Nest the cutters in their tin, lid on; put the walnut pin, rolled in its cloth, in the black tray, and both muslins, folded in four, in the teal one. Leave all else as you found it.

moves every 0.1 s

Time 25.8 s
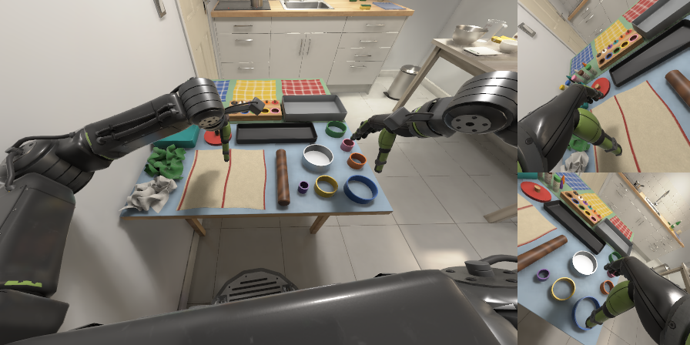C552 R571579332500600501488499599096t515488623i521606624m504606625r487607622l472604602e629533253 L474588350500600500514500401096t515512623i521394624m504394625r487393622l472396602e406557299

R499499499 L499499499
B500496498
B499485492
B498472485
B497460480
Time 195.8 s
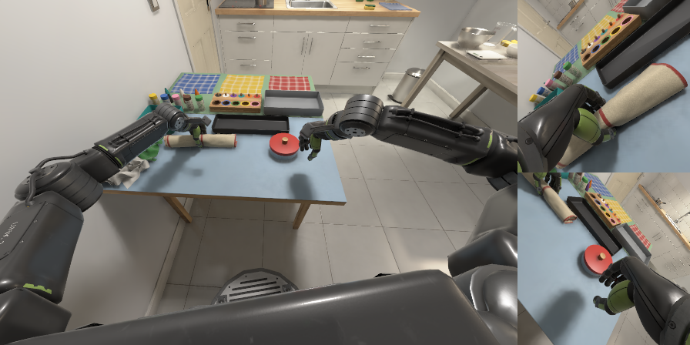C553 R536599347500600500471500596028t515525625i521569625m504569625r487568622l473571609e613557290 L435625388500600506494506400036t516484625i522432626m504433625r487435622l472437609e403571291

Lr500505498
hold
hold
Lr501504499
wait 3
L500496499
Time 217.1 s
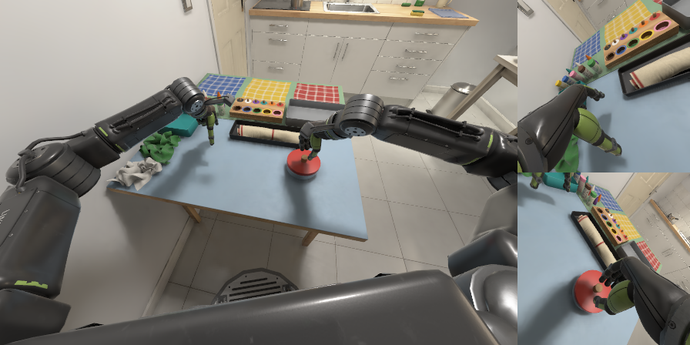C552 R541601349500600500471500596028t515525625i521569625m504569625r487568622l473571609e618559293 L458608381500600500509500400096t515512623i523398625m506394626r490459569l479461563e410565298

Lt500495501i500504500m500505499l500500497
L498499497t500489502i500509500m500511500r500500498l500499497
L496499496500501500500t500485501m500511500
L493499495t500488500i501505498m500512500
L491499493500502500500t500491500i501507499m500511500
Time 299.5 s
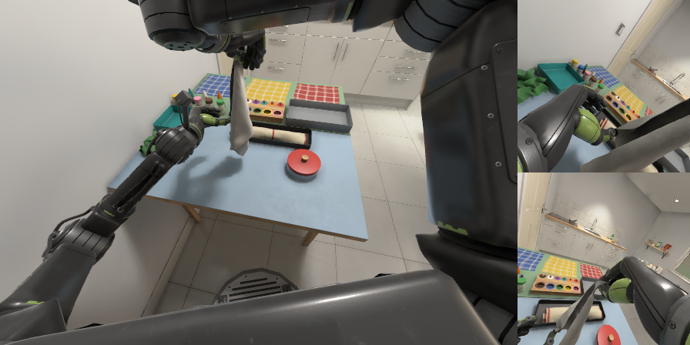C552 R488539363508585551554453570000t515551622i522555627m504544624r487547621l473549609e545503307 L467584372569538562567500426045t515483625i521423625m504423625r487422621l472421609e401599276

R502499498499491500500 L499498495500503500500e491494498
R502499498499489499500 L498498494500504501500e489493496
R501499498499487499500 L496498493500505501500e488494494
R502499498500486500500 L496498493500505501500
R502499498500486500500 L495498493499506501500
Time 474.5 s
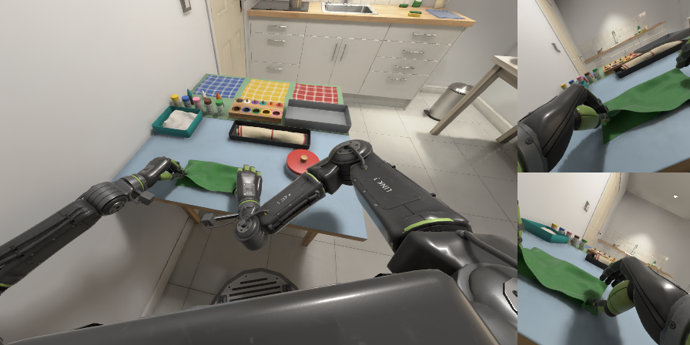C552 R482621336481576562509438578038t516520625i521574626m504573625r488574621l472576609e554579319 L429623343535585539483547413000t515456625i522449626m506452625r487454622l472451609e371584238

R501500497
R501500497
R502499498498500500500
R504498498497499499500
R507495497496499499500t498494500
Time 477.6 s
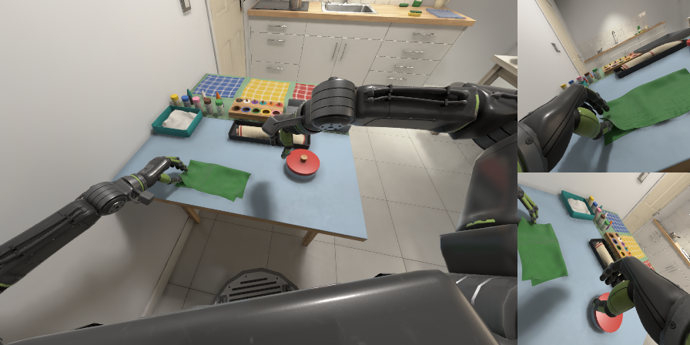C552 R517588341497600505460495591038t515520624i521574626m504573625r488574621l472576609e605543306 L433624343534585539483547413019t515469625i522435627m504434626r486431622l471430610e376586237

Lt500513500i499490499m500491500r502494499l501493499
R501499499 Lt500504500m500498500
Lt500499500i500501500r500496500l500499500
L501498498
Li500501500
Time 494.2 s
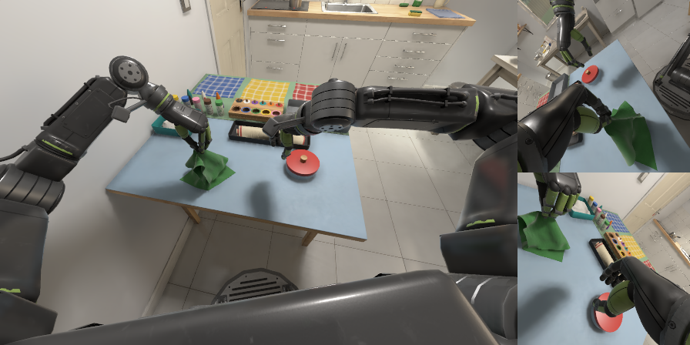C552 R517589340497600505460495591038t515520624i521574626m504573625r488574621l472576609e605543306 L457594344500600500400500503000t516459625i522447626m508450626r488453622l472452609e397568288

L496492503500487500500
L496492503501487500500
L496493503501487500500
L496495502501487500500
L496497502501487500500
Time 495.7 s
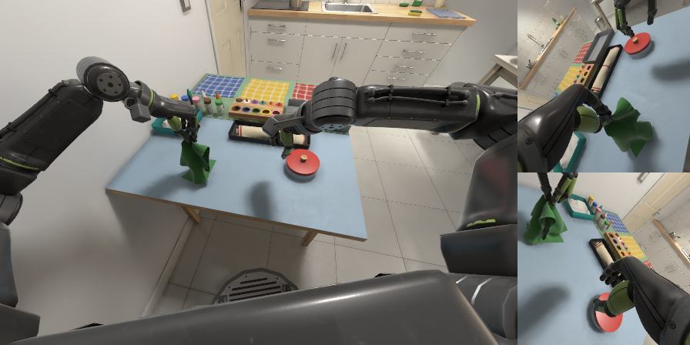C552 R517588340497600505460495591038t515520624i521574626m504573625r488574621l472576609e605543306 L450589350498600504426501433000t517458624i522446627m508451626r488453622l472452609e387565279

L496498502501488501500
L497498502501487501500
L497498502501487500500
L496498503501487500500
L496498503501487500500
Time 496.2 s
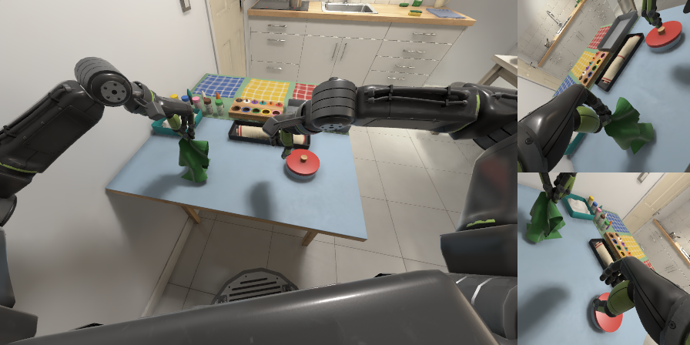C552 R517588340497600505460495591038t515520624i521574626m504573625r488574621l472576609e605543306 L448588352497600505442502418000t518458624i522446627m508451625r488453622l472452609e386564278

L496498502502488501500
L497498502501489501500
L497498502501490500500
L498498501501492500500
L498499500501494501500
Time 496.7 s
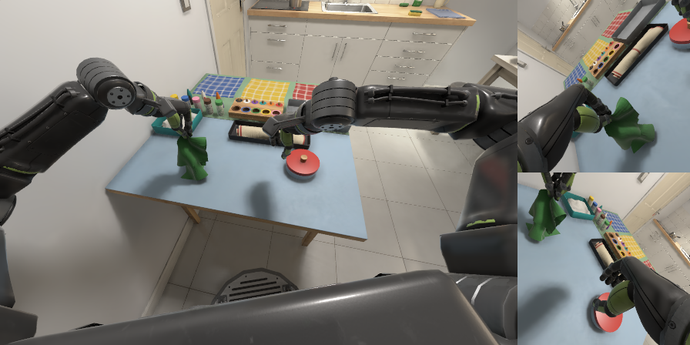C552 R517588340497600505460495591038t515520624i521574626m504573625r488574621l472576609e605543306 L446588354495600506461504408000t518458624i522446627m508452625r488453622l472452609e387563278

L499499500500496501500
L500499500500497500500
hold
hold
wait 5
L500496499
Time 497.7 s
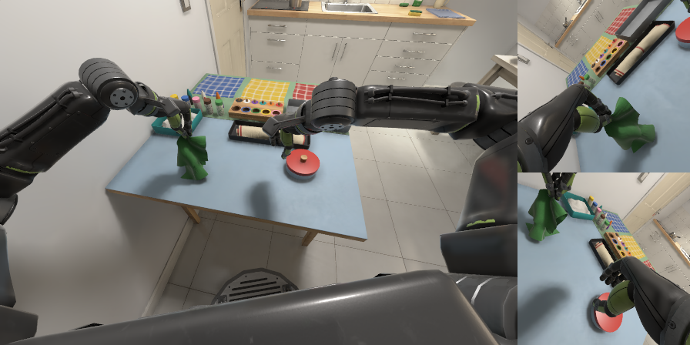C552 R517588340497600505460495591038t515520624i521574626m504573625r488574621l472576609e605543306 L446588354495600506464504407000t518458624i522446627m508452625r488453622l472452609e387563279

L500493499501499499500
L500489499502499499500
L501485498503498498500
L501481498504498498500
L501477499505498498500
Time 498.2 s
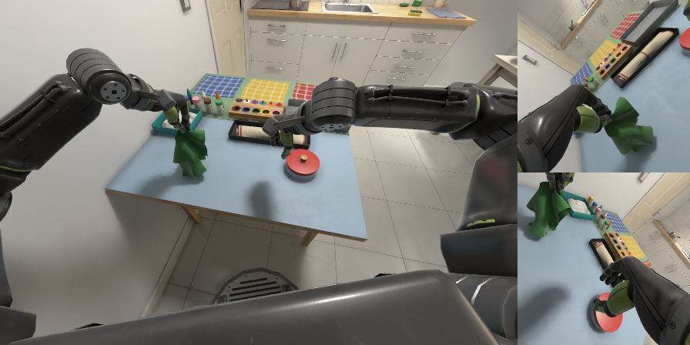C552 R517588340497600505460495591038t515520624i521574626m504573625r488574621l472576609e605543306 L446583354497600509466507406000t518458624i522446627m508452625r488453622l472452609e386562278

L502473499506497497500
L503470498506496496500e498489499
L505468498507496496500
L507469497508497496500
L510471497508497496500
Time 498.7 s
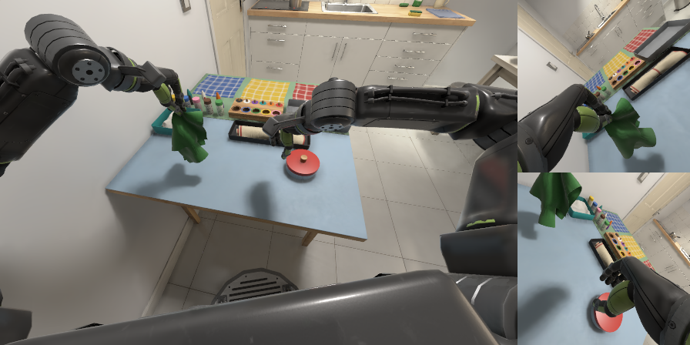C552 R517588340497600505460495591038t515520624i521574626m504573625r488574621l472576609e605543306 L449566354503597523473522406000t518458625i522446627m508452625r488453622l472452609e386557278

L512471498509497497500
L514471498509498497500
L514473497509498497500
L513475497509497497500
L512479497507498497500
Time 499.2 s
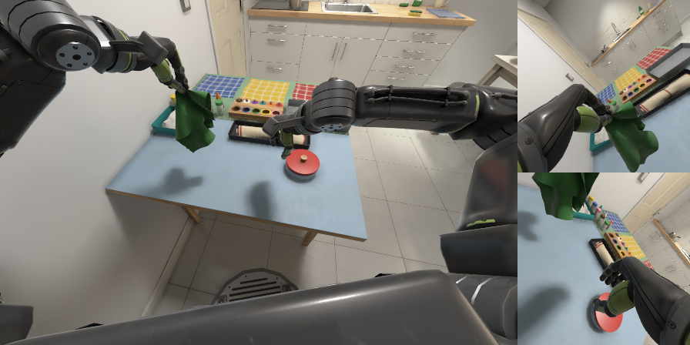C552 R517589340497600505460495591038t515520624i521574626m504573625r488574621l472576609e605543306 L456551354507592539480539410000t518458625i522446627m508452625r488453622l472452609e388553281

L510483497506499498500
L507486498505499498500
L505490499503499498500
L503493499502499499500
hold
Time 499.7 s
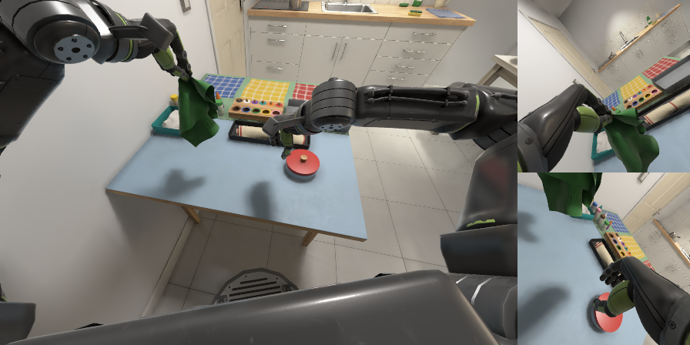C552 R517589340497600505460495591038t515520624i521574626m504573625r488574621l472576609e605543306 L459544354509589546483547413000t518458625i522446627m508452625r488453622l472452609e390551284

L501498498
L500499498
hold
hold
hold
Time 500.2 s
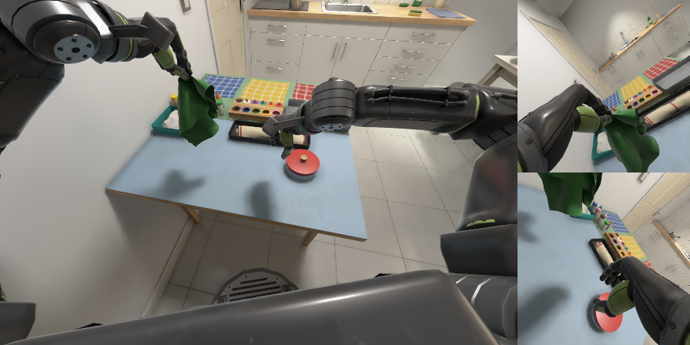C552 R517588340497600505460495591038t515520624i521574626m504573625r488574621l472576609e605543306 L460544354509588546483547413000t518458625i522446627m508452625r488453622l472452609e390551284

hold
Rt500495501i500507501m500504500r500502500
Rt500484502i500519502m500514502r500509502l500504500
Rt500474500i500524500m500525501r500519502l500510499
Rt500474498i500521498m500526500r500522501l500521496
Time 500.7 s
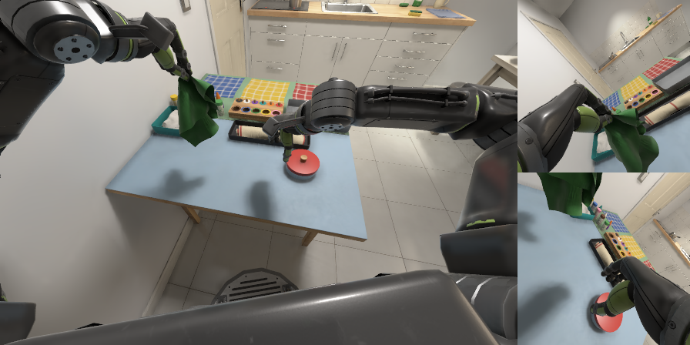C552 R517588340497600505460495591069t515505626i521592628m504587627r488583623l472581609e605543306 L460544354509588546483547413000t518458625i522446627m508452625r488453622l472452609e390551284

Rt500483497i500514497m500519498r500523498l500521495
Rm500510498l500515495
Rm500504499r500509499
Rl500503498
R500498499r500501500 L500497499e499496499
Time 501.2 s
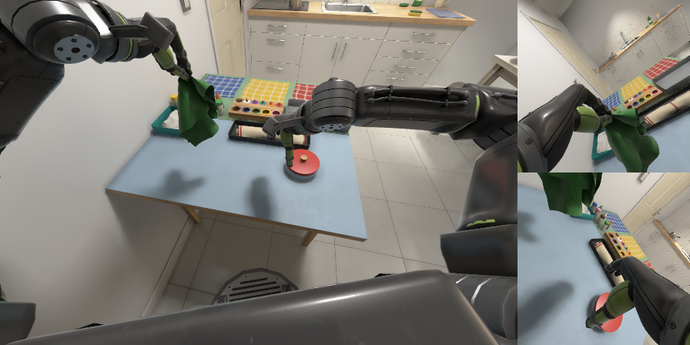C552 R517588340497600505460495591096t515488623i521604625m504606625r487607622l472601604e605543306 L460544354509588546483547413000t518458625i522446627m508452625r488453622l472452609e390551284

R500492499e499490500 L500492499e499490499
R500484499e499483500 L500483499e500484499
R500476499e499479500 L500477499e501480501
R500473499e499477500 L501474499e501477501
R500475499e499478500 L501476499e501478501
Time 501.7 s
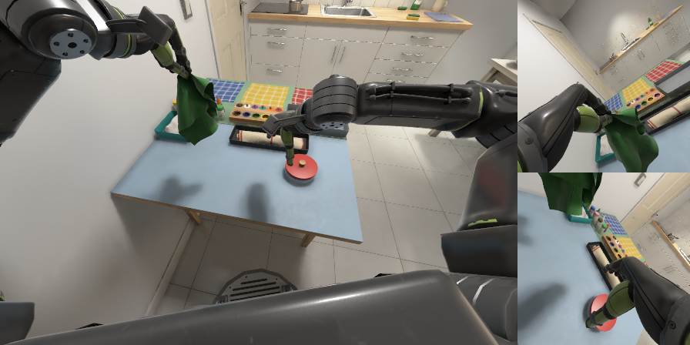C553 R515582342497600505460495592096t515488623i521604625m504606625r487607622l473601604e603537307 L458538356509588546483547413000t518458625i522446627m508452625r488453622l472452609e388545286

R500480499e499482501 L500480498e500482500
R500486499e500484501 L500486498e498485499
L500494499
hold
hold
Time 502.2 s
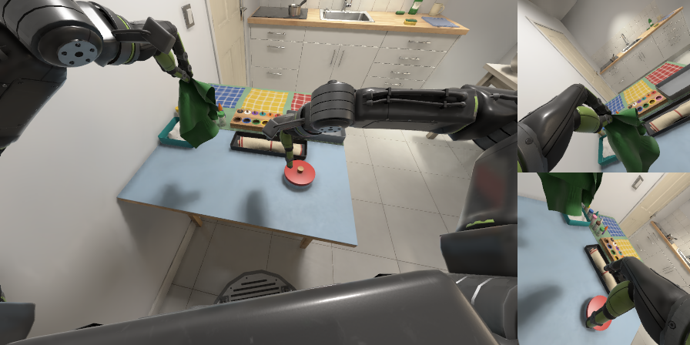C551 R515587341497600505461495592096t515488623i521604625m504606625r487607622l473601604e603541306 L458542355509588546482547413000t518458625i522446627m508452625r488453622l472452609e388549286

hold
hold
hold
hold
hold
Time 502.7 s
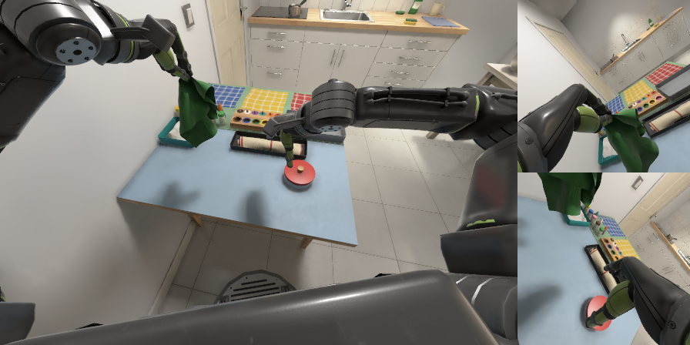C551 R515586341497600505461495592096t515488623i521604625m504606625r487607622l473601604e603540306 L458542355509588546482547413000t518458625i522446627m508452625r488453622l472452609e388548286

hold
hold
hold
hold
hold
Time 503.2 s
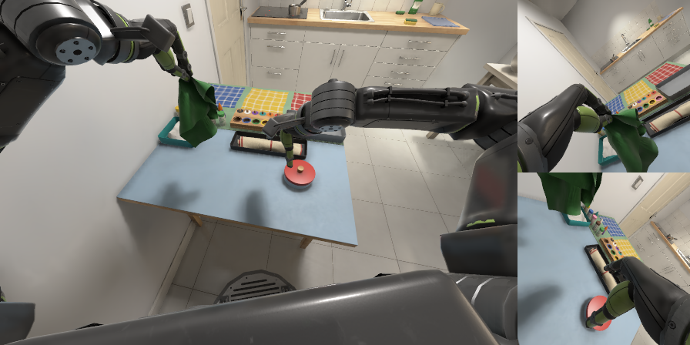C551 R515586341497600505461495592096t515488623i521604625m504606625r487607622l473601604e603540306 L458542355509588546482547413000t518458625i522446627m508452625r488453622l472452609e388548286

hold
hold
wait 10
Rt500502501i500499500m500499500r500499500l499501500
R499499499500500501500t500517501i500488500m500488500r500488500l500489505
R498499499499500502500t500516501l500490505
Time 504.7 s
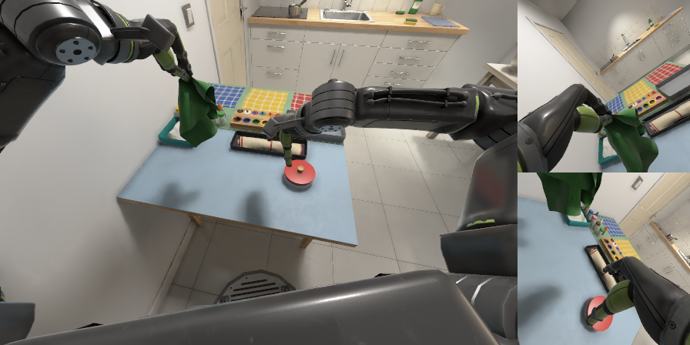C551 R515586341496600505461494592087t514495624i521595626m504599625r487600622l472596607e603540306 L458542355509588546482547413000t518458625i522446627m508452625r488453622l472452609e388548286

R497500500498501505500t501512500i500491499m500488500r500489500l500491504
R495500500498501507500i500491499m500488500r500489500l500488501
R494501500497502509500t500502498i500487500m500488500r500489500l500488500
R492501500496503511500t500502498i500487500m500488500r500489500l500489500
R490501501496503513500t500510500i500488500m500488500r500488500l500489500
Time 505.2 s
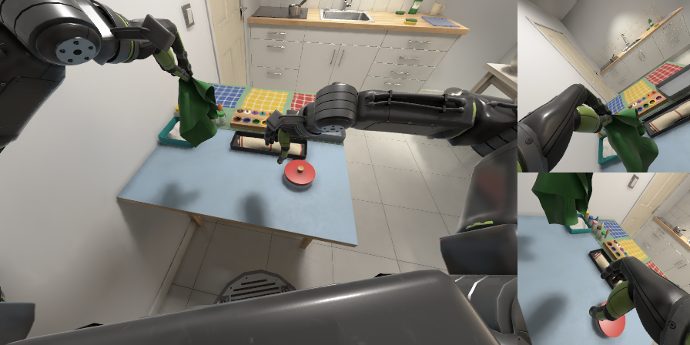C551 R512587342483598500464494593061t515505624i521580625m504583625r487584622l473579609e605544305 L458542355509588546482547413000t518458625i522446627m508452625r488453622l472452609e388548286

R489502501495503515500t500512500i500489500m500488500r500488500l500495500
R489503501494503516500t500512500i500495500m500489500r500488500l500496500
R489503501495504516500t500511500i500496500m500495500r500494500l500498500
R489503501495504516500t500499500i500499500m500499500r500496500
R488503500495503516500t500509498i500492499m500497499
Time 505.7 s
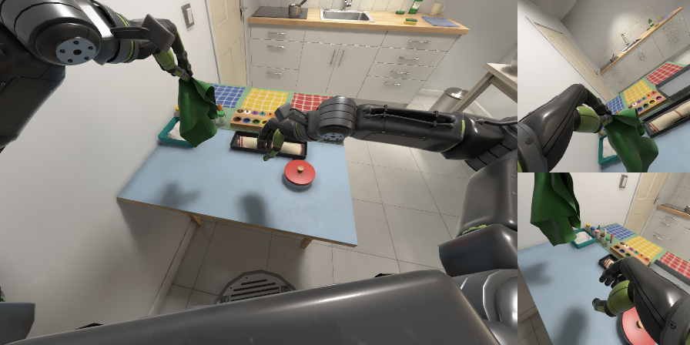C551 R504589343452587492473494596035t515519625i521569625m504570625r488570622l472571609e608551303 L458542355509588546482547413000t518458625i522446627m508452625r488453622l472452609e388548286

R488502500495503516500t500504500i500499500m500499500
R488503501494504516500m500499500e501512498
R488503501494504516500t500505500i500499500m500499500
R488503500495503516500t501518495i500490498m500494498
R488504500495503516500t499500500i500501500m500500501
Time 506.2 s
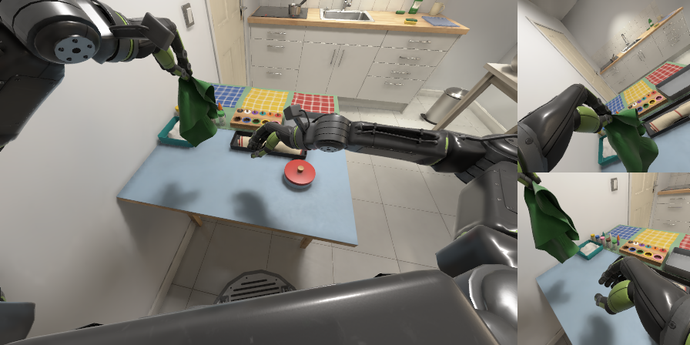C551 R496590344427567487480497598014t516534622i521562624m504565624r488569622l472571609e609559301 L458541355510588546482547413000t518458625i522446627m508452625r488453622l472452609e388548286

R488504500495504515500t500495501m500502501
R486503501495504515500
R485503501496504516500t500496501
R484503501498504516500
R484503501499505516500
